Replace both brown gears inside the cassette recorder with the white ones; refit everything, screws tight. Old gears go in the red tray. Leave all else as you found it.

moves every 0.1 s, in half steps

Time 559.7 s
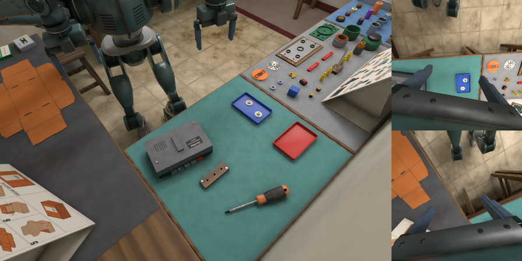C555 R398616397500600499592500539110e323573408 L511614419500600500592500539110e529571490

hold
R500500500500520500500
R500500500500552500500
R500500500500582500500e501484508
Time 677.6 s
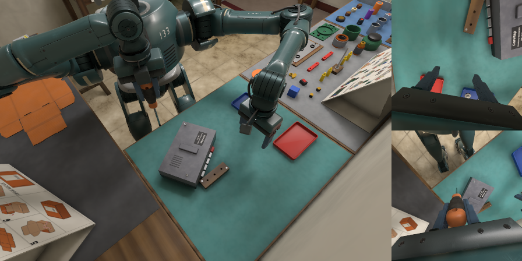C555 R460608352500600501596500527032e391566331 L534644339500600500433500575078e569592407

R391498467e390530504 L380508495500468500500
R391496467e393532511 L382506494500468500500
R391498467e396536519 L384506493498466501500
R391498467e399540526 L384508493499466503500
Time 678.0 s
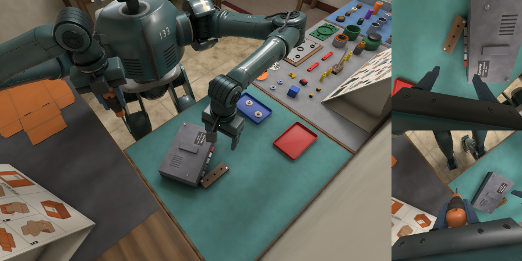C555 R437607345500600501596499527032e368573333 L509645338501600500418501557078e561589394

R393498466e403544533 L385508495501468502500
R391498467e407548538 L387508496500468500500
R393498466e416548543 L408504495500474500500
R395496467e425546546 L436502495500482500500
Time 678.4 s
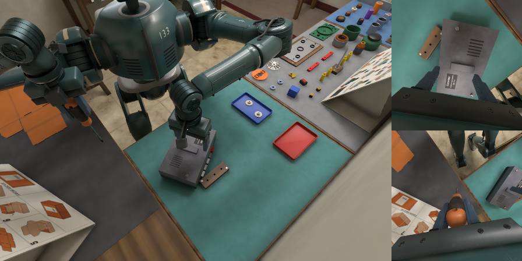C555 R415607338500600501596499527032e348583340 L488646336501600500408500539078e548587382

R417498474e442528546 L469502497501490502500
R443498481e457510540 L489500500
R473498491e480496525
R492498497
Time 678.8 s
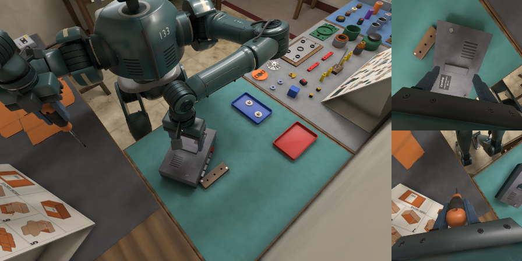C555 R405607334500600501596500527032e339587348 L485646336500600501407500537078e545587380

hold
R500500500502500499500
hold
hold
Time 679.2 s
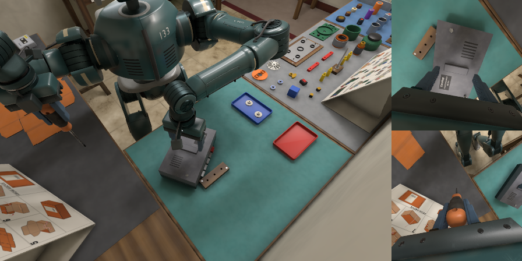C555 R404607334500600502596499527032e339587348 L485646336500600501407500537078e545587380

L502514499
L503526497
L503530497
L502524499
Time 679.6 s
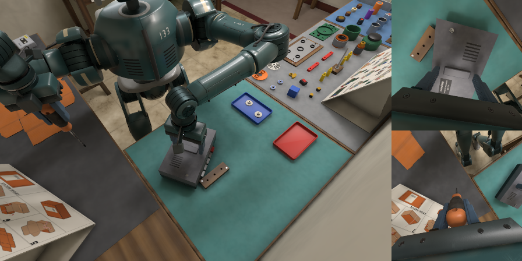C555 R404607334500600502596499527032e339587348 L486651336500600501407500537078e546589380

hold
L500504500
hold
L500500500498500501460
L500500500498500501460
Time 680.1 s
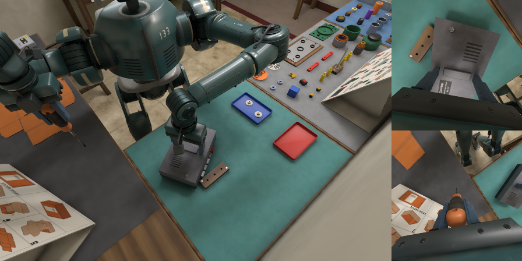C555 R404607334500600502596499527032e339587348 L486652336500600500407500537076e546590380

L500500500500500500460
L500500500500500500460
L502500499500500500490
L502500499500500500490
L502500499500500500490
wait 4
L498500501500506500500
